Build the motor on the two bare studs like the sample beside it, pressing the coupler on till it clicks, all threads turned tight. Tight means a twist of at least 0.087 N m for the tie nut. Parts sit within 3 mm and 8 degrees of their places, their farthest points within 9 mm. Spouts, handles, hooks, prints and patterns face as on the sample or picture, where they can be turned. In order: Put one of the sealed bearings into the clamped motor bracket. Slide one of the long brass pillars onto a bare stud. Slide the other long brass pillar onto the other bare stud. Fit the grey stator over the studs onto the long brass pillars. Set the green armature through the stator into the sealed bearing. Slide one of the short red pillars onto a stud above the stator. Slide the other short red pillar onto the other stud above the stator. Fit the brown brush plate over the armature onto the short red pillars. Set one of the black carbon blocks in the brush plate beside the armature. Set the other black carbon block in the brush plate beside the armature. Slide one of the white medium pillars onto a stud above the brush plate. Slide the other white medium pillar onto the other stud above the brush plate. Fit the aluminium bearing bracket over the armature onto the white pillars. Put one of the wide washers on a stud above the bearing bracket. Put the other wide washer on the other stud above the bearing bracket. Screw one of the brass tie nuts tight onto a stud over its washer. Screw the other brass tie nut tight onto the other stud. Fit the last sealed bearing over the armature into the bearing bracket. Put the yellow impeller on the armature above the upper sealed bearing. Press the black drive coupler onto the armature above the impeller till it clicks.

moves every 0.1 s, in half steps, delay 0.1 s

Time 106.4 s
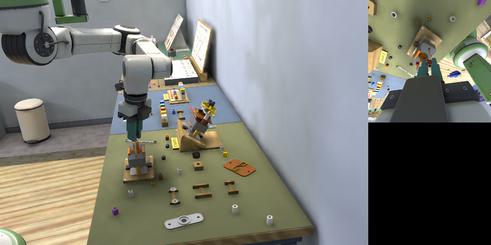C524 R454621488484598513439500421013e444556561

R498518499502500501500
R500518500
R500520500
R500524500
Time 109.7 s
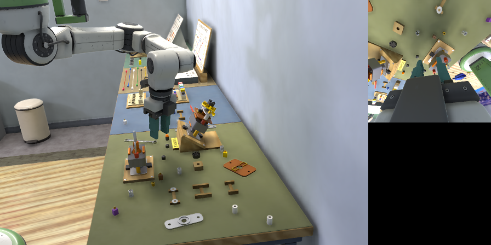C524 R476619490488599510434500424040e448552558

R600536507494508493534
R600540507496506494500
R600540505496506492500
R600540505495508492500e529520468
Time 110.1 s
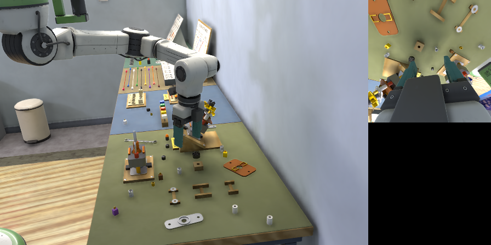C524 R498627491492599507431500428076e453556553

R598542506494508493500e530518466
R598542506496506494500e532520461
R598542506496506494500e534524453
R596544506494506493500e533524450
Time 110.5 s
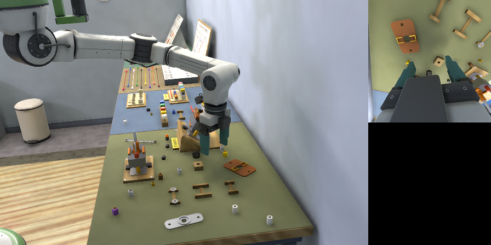C524 R519636492496600504427499432078e460561545

R586546504496506494500
R569548504498506495500
R542540503498504495500
R517530500
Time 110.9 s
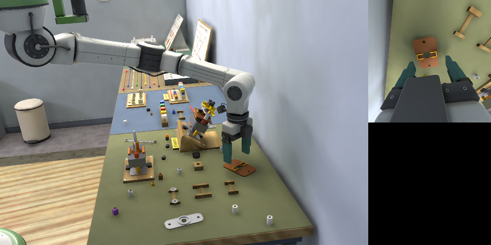C524 R536646493499600500424499435078e467566534

R504516500
hold
hold
R500500500
R500502500
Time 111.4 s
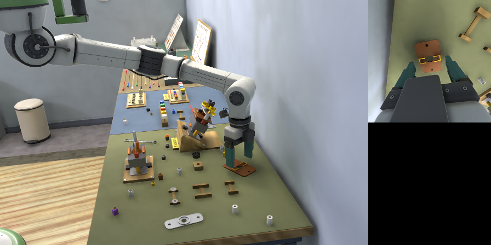C524 R537649493500600500424500435078e467569532

R501512498
R501522498
R500526500
R499524502
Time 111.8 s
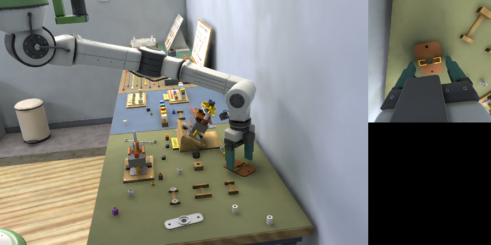C524 R537651493500600500424500435078e467570531

R498514499
R498504499
hold
hold
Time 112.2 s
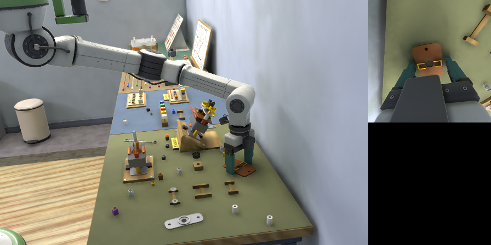C524 R537655493500600500424500435078e467572530

R500500500500500500460
R500500500500500500460
R500498500500500500460
R500498500
R500498500500500500460
R500500500500500500460
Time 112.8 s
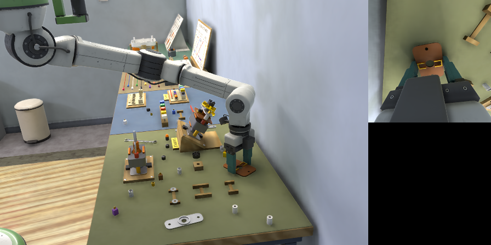C524 R537655493500600500424500435066e467572530

R500500500500500500490
R500500500500500500490
R500492500500500500490
R500482500
R496460500
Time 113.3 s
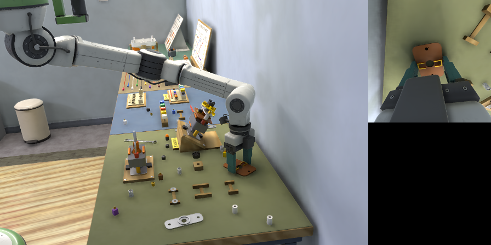C524 R537654493500600500424500435065e467572530

R489436500e499462525
R472426500500506500500e489454541
R444430503500512500500
R419440504500516500500
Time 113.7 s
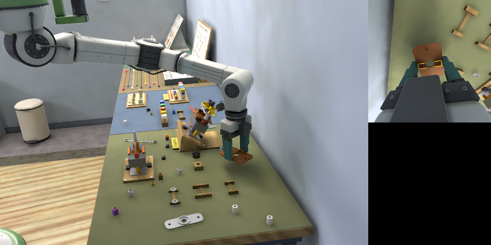C524 R533641493501600500422501437065e466565536

R408444506499518502500
R404450505499520502500e452470559
R402452504499520502500
R399454503501520503500
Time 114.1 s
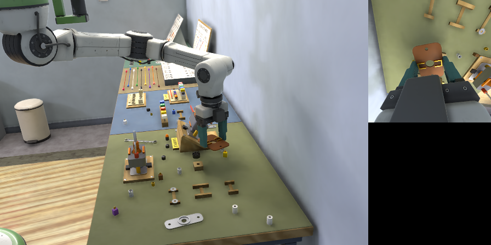C524 R514629495501600500414501448065e456559550

R398456505499520502500
R398458505499520502500e448472543
R398460505499520502500e442490541
R398464505499520502500e437512537
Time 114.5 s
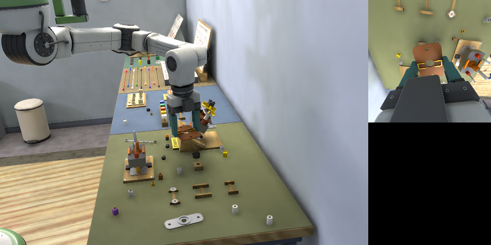C524 R492620496501600500408501462065e444553561

R398466505499522502500
R394470503499522502500
R394474505499522502500e437504526
R401482504500520500500
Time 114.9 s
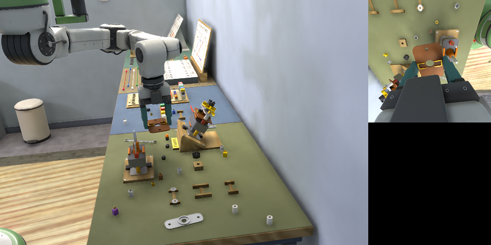C524 R469613497500600500403500477065e431553568

R414494502500518500500
R439506503501512503500
R468518501499506502500
R487518500
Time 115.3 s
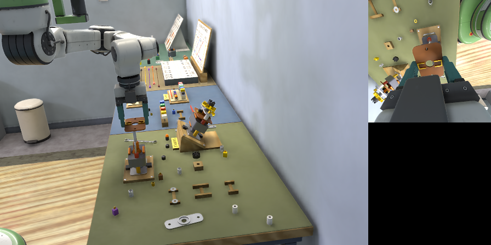C524 R453613498500600501401500487065e419555573

hold
hold
hold
R500512500
R500524500
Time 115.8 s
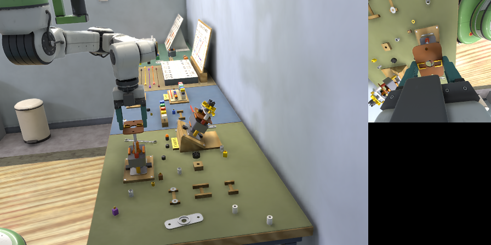C524 R453614498500600500401500488065e418556573

R501530498
R501532498
R500528500
R500522500
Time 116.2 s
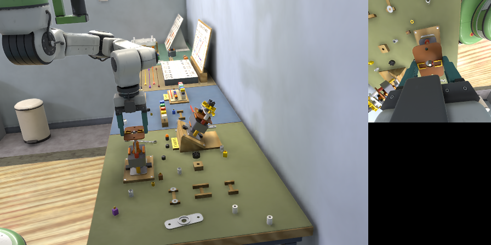C524 R453621498500600500401500488065e417560572

R500522500
R500526500
R500532500
R500534500
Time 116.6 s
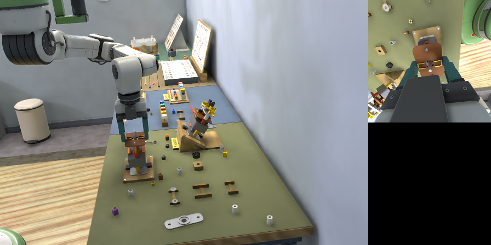C524 R453626498500600500401500488065e416563572

R500536500
R500526500
R500508500
hold
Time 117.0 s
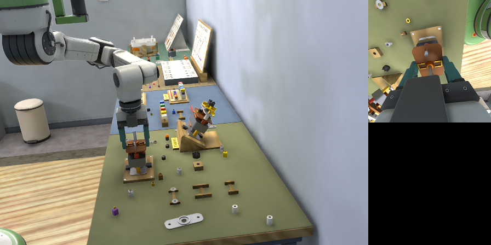C524 R453632498500600501401500488065e416566571

hold
R501504498502500501500
R501504498508500501500
R500504500510502502500
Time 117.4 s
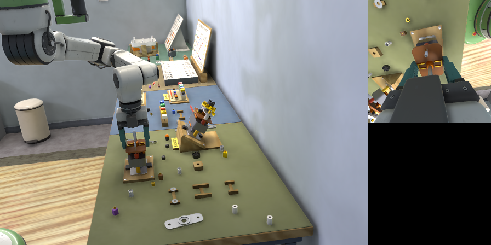C524 R453632498500600503401500488065e417566571

R500502500508502501500
hold
hold
hold
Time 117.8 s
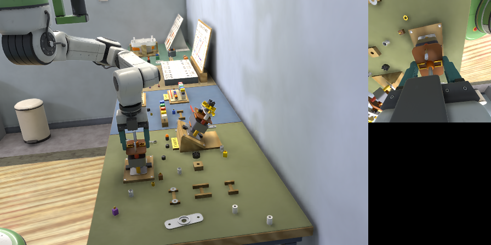C524 R453633498499600509401500489065e422566569

R500500500500500500510
R500500500500500500506
hold
hold
R498492499
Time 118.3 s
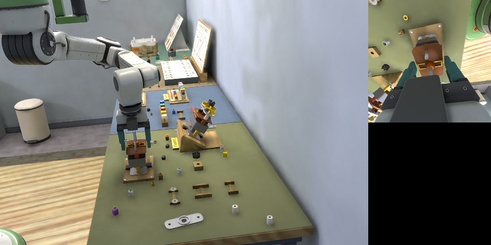C524 R453633498499600509401500489075e422566569

R499480497
R500458500
R500430500
R499416502500498500500
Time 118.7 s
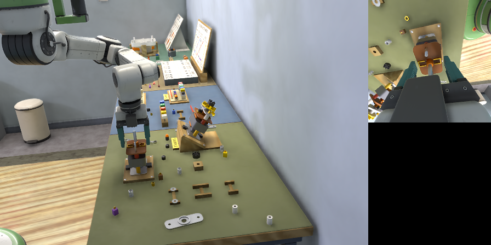C524 R453626498499600509401500489071e424562570

R499416508500496500500
R497434526500488500460e470470519
R496462552498478499460e426494526
R494486573496470500460e396500528
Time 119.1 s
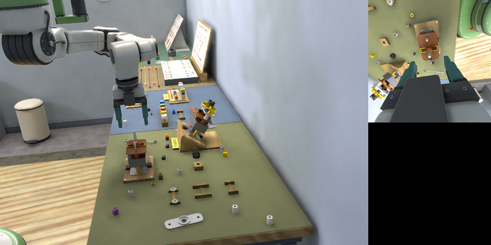C524 R452611501499600509401500485071e422555572

R492502585494466500500
R493510589494464498460
R495514590497462497500
R495518590497462497500
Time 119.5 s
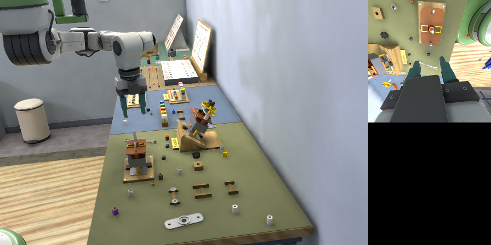C524 R451611518498600504408500461046e397556577

R495520590495462496500
R495520590495462496500
R493520589497464497500
R495518590497464497500e443504487
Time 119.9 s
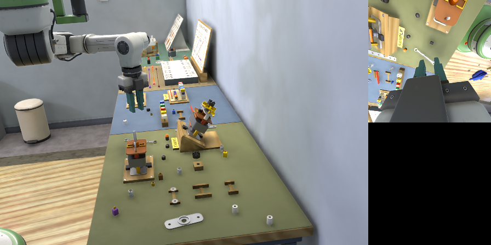C524 R450615537500600500423500437024e377559575

R495518590497462497500
R495518590498462495500
R495518590498464495500
R495518590500464496500
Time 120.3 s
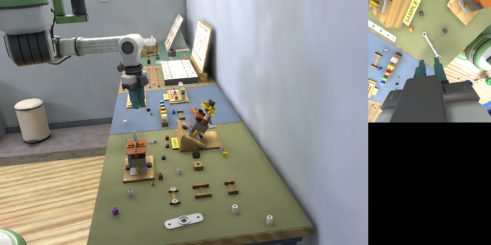C524 R449619557503600498443500418024e366561572

R496520590500464496500e483528487
R496522590500462494500e487526489
R495524590500462494500
R495522590500464494500
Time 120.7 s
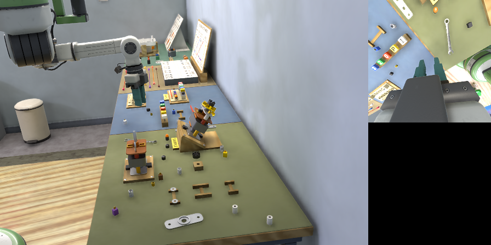C524 R448624576507600498468500405024e362566569

R496524590500464496500
R496528592500462496500
R496528592500462494500
R494530592502464494500e516510502
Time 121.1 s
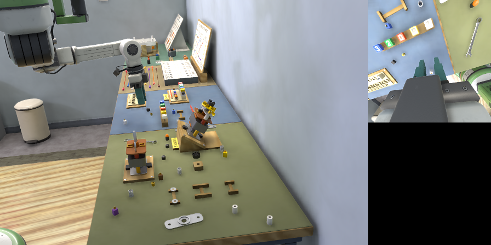C524 R447629596511599499495500400024e363570569

R496530592502464494500e522506504
R496530592502462494500e528510504
R496532592504462495500e534508506
R498536587504466495500
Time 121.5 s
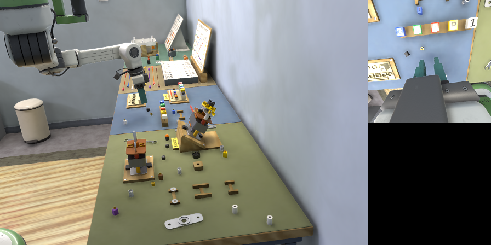C524 R446636616515599503523499403024e368572569

R497538578504470495500
R498538557503478497500
R502532530503488497500
R503522510
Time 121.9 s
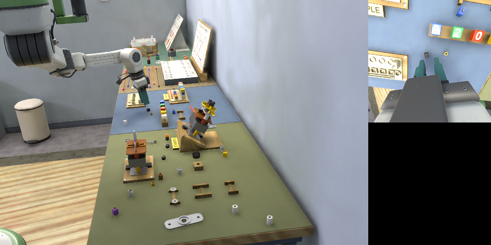C524 R445644632517598508544500410024e377575570

R501510503
hold
hold
R500498500500498500500
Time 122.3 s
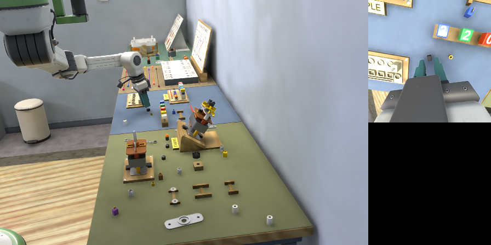C524 R445647634517598509545500411024e378576570

hold
R500498500500500500500
R500504500
R498516499
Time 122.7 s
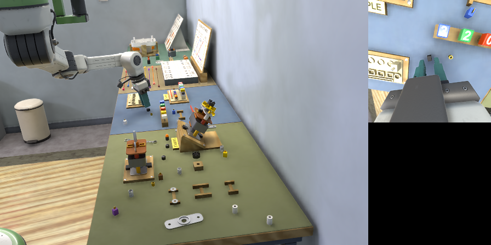C524 R445647634517598509546500411024e378576570

R498524499
R500526500
R501518498
R501508498
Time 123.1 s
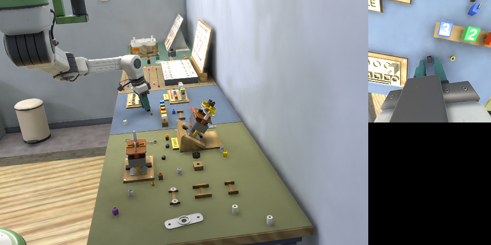C524 R445652634517598509546500411024e379578569

hold
R500500500500500500476
hold
R500498500
hold
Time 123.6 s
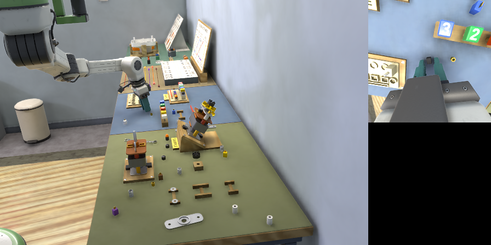C524 R445653634517598509546500411024e380579569

hold
hold
R500498500
R500486500
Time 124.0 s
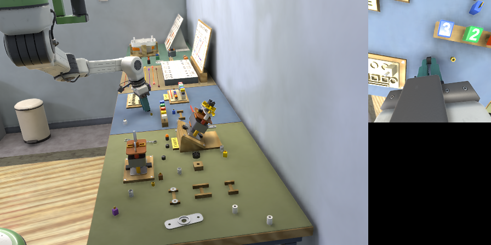C524 R445653634517598509546500411011e380579569

R501470498500502500500
R500452487500510500500e480476508
R503442474500518500500e470472506
R504450461500528500500
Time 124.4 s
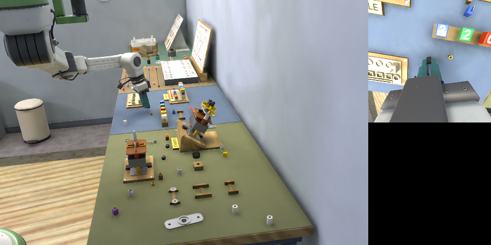C524 R445647633517598509543500410011e377576570

R505466451497536501500
R507476447497538501500
R507478447500538500500
R507480447500538500500
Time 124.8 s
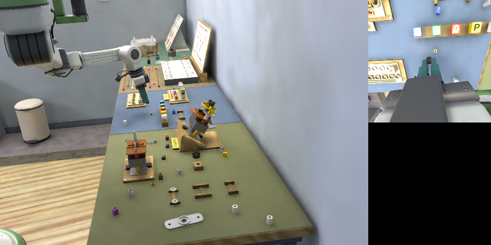C524 R446638623519598504520500402011e371574570

R507480447498538499500
R507482447498538499500e483488500
R507482447500538500500e485488501
R507480447500538500500
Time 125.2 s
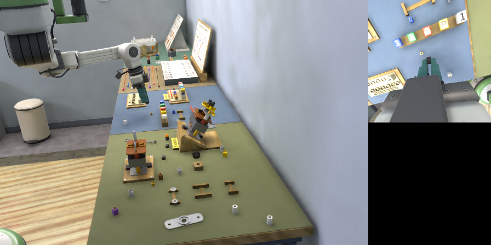C524 R448634612519598499492500400011e366573569

R505482446500538500500
R505482446500538500500
R507482447497538501500
R506482449497538501500
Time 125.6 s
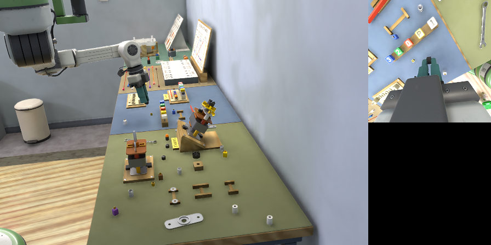C524 R449630599518598493460501408011e364571568

R506484449500538500500
R505484446500538500500e497488503
R505484446500538500500
R504484448500538500500
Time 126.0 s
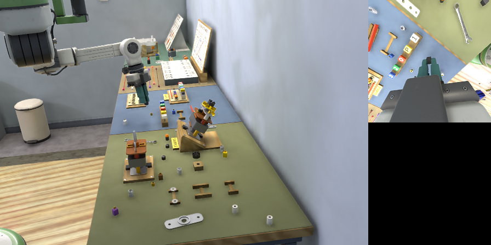C524 R450627589515598489439500421011e363570569

R504486448500538500500
R507486447499538502500
R507486447497538501500
R504486448498538499500
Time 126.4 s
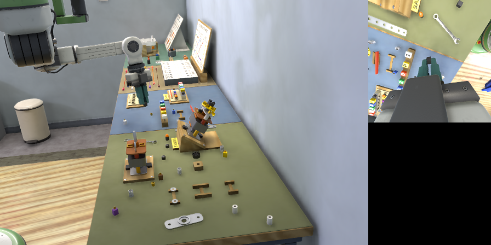C524 R451624578511598485419500441011e364569569

R504486448500538500500e511490506
R504486448500538500500e514488507
R506488449500538500500e516488508
R504488448500538500500e516490508
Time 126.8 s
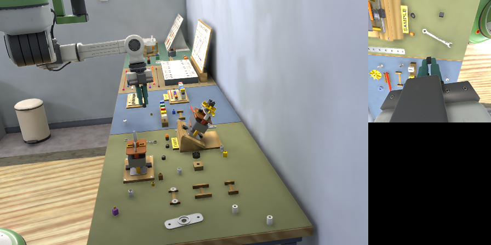C524 R452621566506598482406500467011e366567571

R504488448500538500500
R504490448499538502500
R504490448499538502500
R506490449498538499500
